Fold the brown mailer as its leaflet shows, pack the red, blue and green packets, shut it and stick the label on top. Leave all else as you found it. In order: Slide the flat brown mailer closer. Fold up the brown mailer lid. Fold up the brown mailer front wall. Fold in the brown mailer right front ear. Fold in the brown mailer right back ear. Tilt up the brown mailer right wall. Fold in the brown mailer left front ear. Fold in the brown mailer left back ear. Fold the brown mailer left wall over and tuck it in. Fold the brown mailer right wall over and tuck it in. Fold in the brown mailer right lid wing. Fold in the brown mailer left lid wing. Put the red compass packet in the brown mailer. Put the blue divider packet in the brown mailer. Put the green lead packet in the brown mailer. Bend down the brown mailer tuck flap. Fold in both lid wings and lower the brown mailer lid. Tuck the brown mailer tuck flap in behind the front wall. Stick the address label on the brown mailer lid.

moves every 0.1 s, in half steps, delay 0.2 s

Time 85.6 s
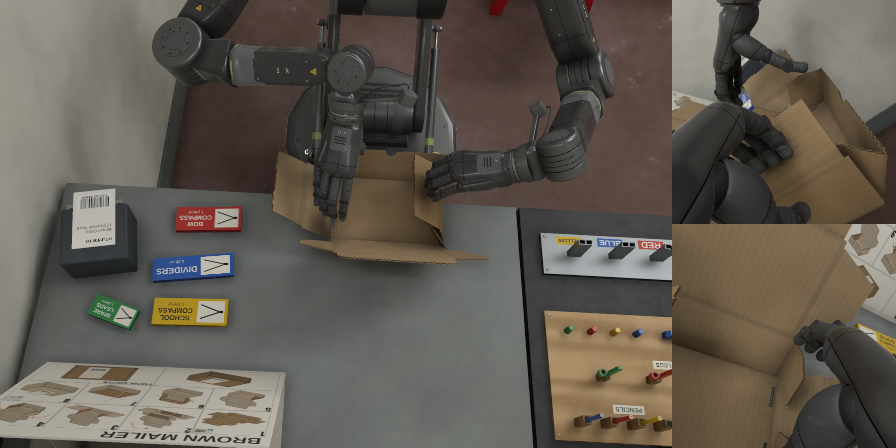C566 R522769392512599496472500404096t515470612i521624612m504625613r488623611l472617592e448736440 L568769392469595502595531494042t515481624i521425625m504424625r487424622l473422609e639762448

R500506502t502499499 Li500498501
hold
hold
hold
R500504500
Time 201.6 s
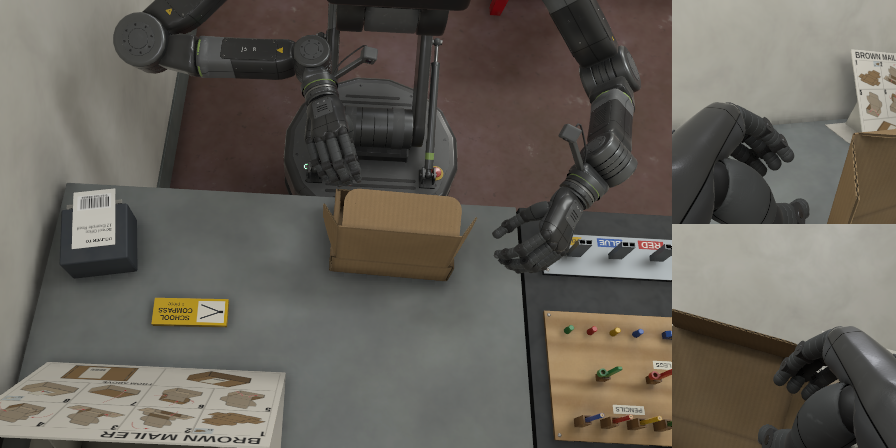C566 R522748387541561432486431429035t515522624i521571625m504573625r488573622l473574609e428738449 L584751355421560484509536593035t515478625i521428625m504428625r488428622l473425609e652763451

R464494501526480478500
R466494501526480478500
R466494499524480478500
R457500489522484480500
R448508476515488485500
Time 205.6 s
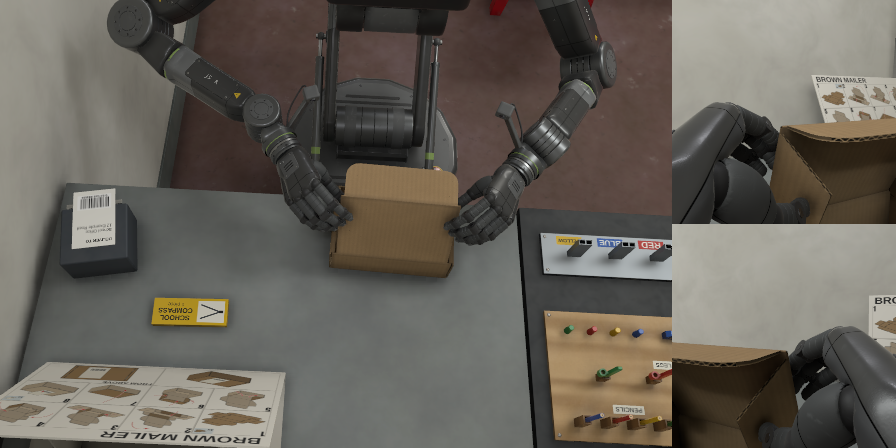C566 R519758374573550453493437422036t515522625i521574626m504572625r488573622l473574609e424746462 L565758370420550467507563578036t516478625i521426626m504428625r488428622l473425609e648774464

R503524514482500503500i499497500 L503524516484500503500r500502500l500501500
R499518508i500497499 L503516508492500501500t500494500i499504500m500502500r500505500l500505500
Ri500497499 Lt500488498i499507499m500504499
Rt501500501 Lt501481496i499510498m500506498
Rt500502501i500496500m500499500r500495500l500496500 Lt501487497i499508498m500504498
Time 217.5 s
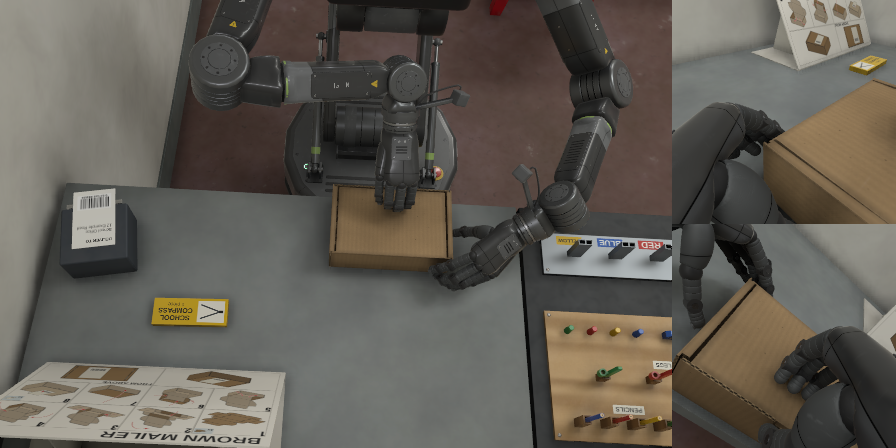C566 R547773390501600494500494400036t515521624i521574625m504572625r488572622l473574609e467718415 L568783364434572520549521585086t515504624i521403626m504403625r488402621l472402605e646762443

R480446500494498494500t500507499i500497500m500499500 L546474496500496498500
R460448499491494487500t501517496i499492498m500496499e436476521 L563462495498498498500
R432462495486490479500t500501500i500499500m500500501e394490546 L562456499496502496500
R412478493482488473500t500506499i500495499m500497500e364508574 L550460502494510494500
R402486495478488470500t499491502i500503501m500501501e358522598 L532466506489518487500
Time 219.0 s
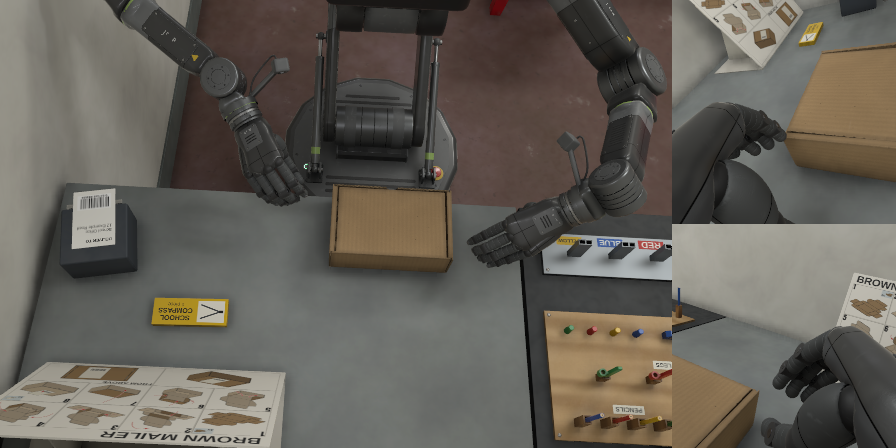C566 R497757384558573464507452413027t515526624i521568625m504568625r488569622l473572609e411719475 L587767368470594518584517552086t515504624i521403626m504403625r488402621l472402605e654748437

L505482516484528479500
L507482519484528479500
R502498500 L507482519483530481500
L505484514485524483500
L503488512489518487500
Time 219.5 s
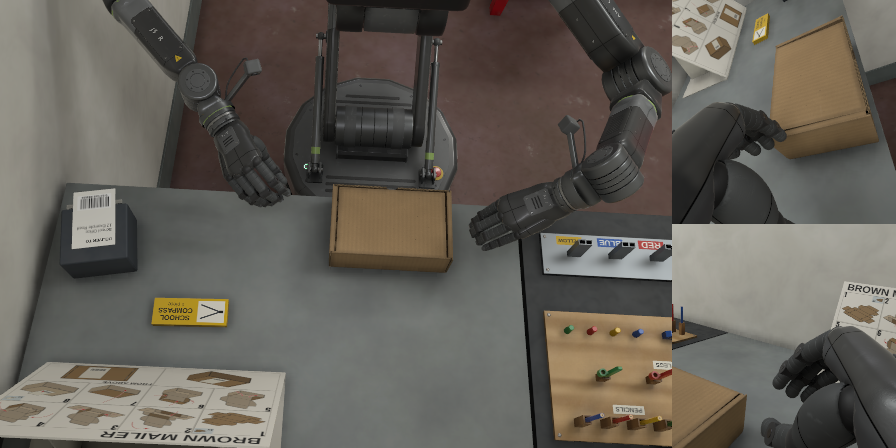C566 R491757384564568464508448415027t515526624i521568625m504568625r488569622l473572609e410720481 L589763371491599510596506528086t515504624i521403626m504403625r488402621l472402605e653742433

L501492508495510492500
hold
hold
hold
hold
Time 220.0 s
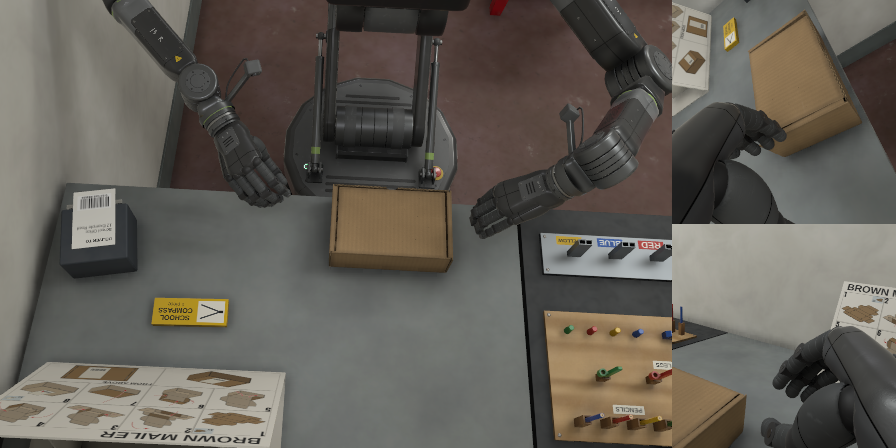C566 R491757384564568464507448415027t515526624i521568625m504568625r488569622l473572609e410721480 L590760373504600501599496512086t515504624i521403626m504403625r488402621l472402605e653740431

L502498502
R504496502
L504498502
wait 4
Re502510502
hold
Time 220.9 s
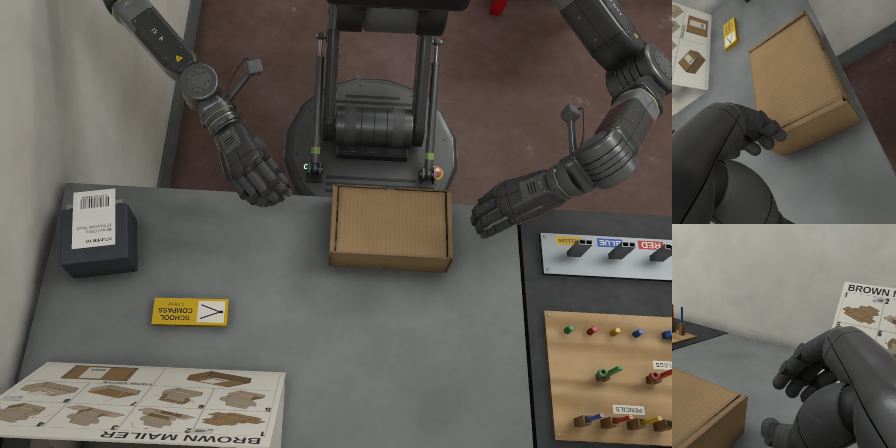C566 R492757384564568464507448415027t515526624i521568625m504568625r488569622l473572609e410721480 L590760373504600501599496512086t515504624i521403626m504403625r488402621l472402605e653740431

Re502518506
hold
Re504522506
hold
Re503522508
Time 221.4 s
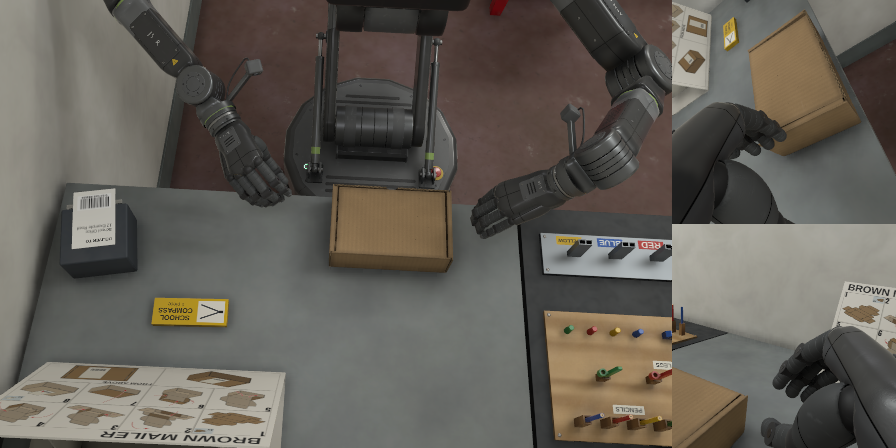C566 R492757384564568464507449415027t515526624i521568625m504568625r488569622l473572609e410723481 L591761373504600501599496512086t515504624i521403626m504403625r488402621l472402605e653740431

Re505528508
R502500502e505530508
R496498504498502500500e505526512
R479500510494506504500e502520530
R459504517487510507500
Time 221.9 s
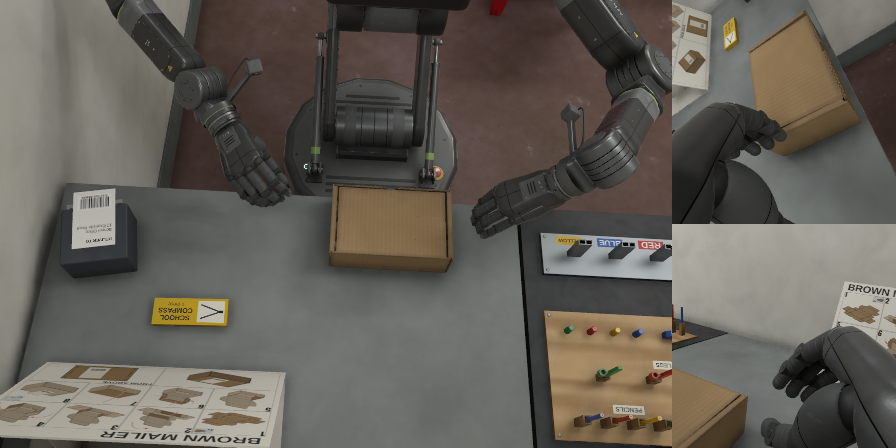C566 R492757384564568464507448415027t515526624i521568625m504568625r488569622l473572609e411730483 L591760373504600501599496512086t515504624i521403626m504403625r488402621l472402605e653740431

R450506520485510507500 L500498502
R448506522485512507500
R448506520485512507500
R442508522483514507500
R424510528477518510500
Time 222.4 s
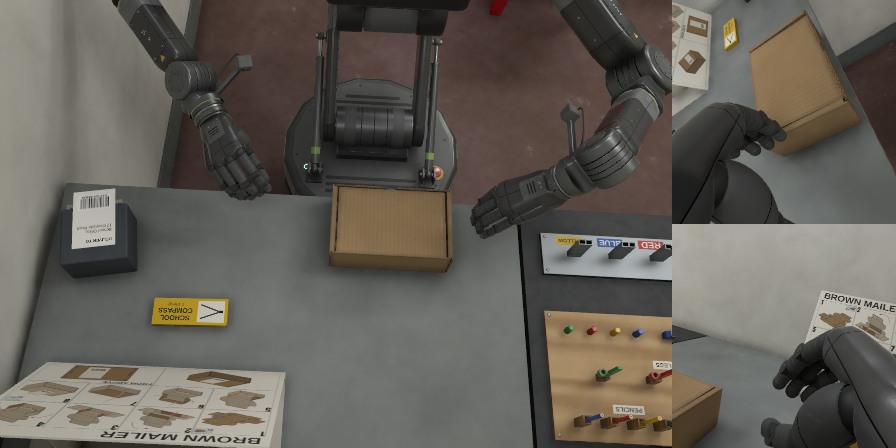C566 R482758387557567453503441420027t515526624i521568625m504568625r488569622l473572609e412734495 L590760373504600501599496512086t515504624i521403626m504403625r488402621l472402605e653740431

R405512537473522514500
R399514538473522514500
R399516538471524514500
R399516536471524514500
R397516536471524514500
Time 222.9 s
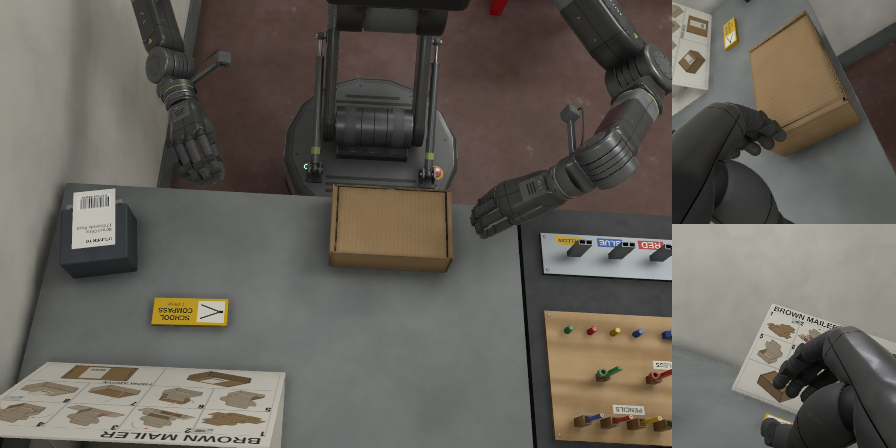C566 R460761394541560431498425434027t515526624i521568625m504568625r488569622l473572609e420744517 L590760373504600501599496512086t515504624i521403626m504403625r488402621l472402605e653740431

R399516534471522514500e561556537
R401516535471524514500
R401516533473524514500
R399518530473524514500
R408520521475520512500
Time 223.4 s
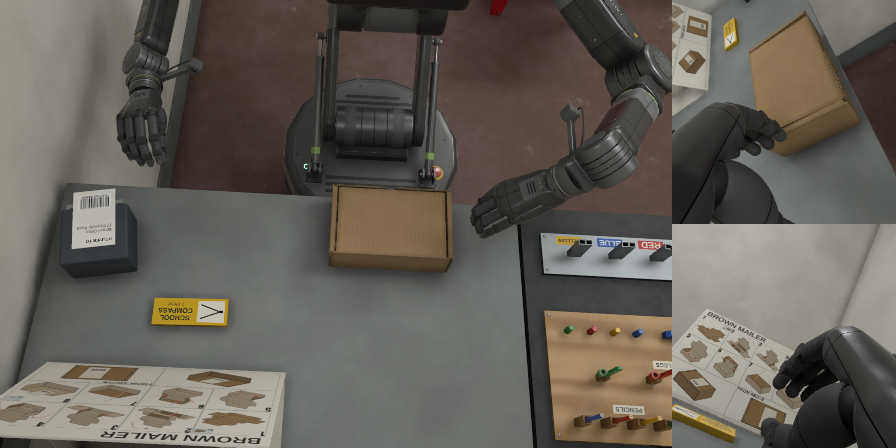C566 R432764403518542411496410457027t515526624i521568625m504568625r488569622l473572609e435758530 L590760374504600501599496512086t515504624i521403626m504403625r488402621l472402605e653740431

R419526508479516508500
R441536481488510505500
R461542463
R477532464
R488518477
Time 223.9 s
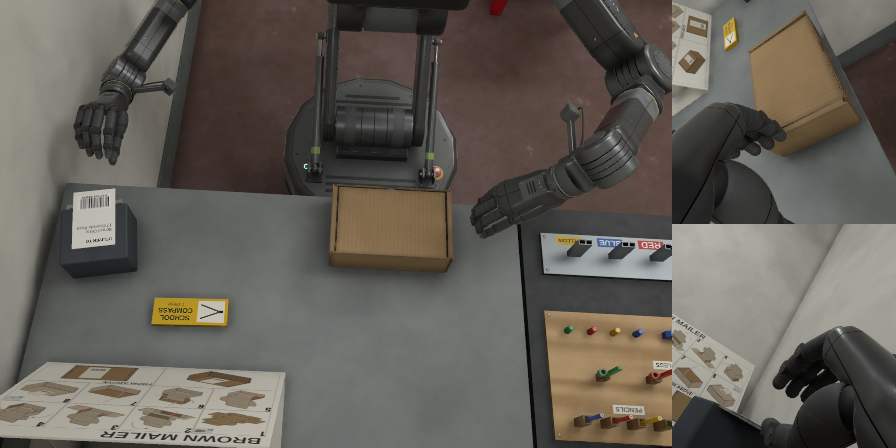C566 R408771406500524403499403476027t515526624i521568625m504568625r488569622l473572609e442769523 L590760374504600501599496512086t515504624i521403626m504403625r488402621l472402605e653740431

R495506492
hold
R502498502
R502498500
hold
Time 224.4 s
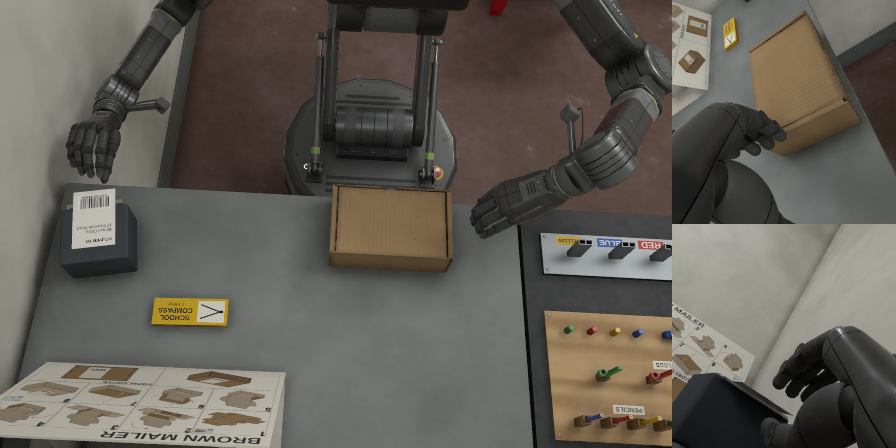C566 R405776400499524403500403476027t515526624i521568625m504568625r488569622l473572609e440771516 L590760373504600501599496512086t515504624i521403626m504403625r488402621l472402605e653740431

hold
hold
R500498498
hold
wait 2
Lt501499500i500499500
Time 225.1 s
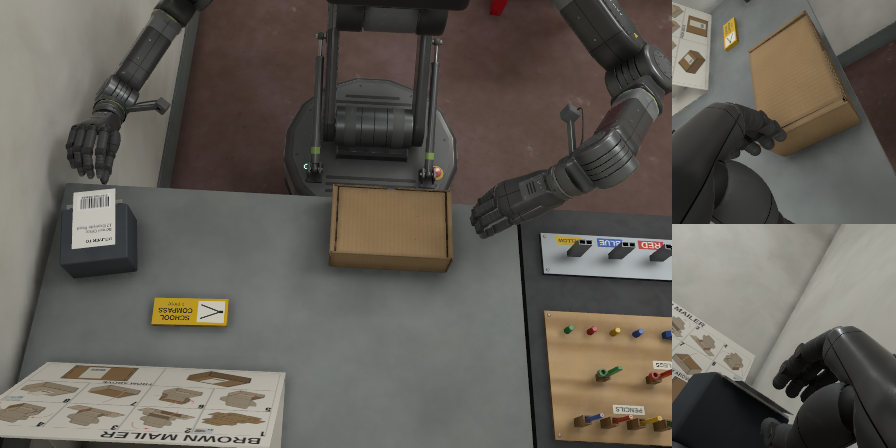C566 R405776400499524403499403476027t515526624i521568625m504568625r488569622l473572609e440771516 L590760373504600501599496512086t515504624i521403626m504403625r488402621l472402605e653740431

Lt521490501i501489496m500494500r499499500
Lt548461493i503474489m500479499r499488498l498497499
Lt556434476i505464480m500461490r497477494l495490494
Lt533417458i505468478m500455480r496461481l491484489
Lt498427455i503481484m500467480r496469483l490479482
Lt482454470m500485488r497479484l492484485
Lt482479487i500495495m500494493r499491491l496491491
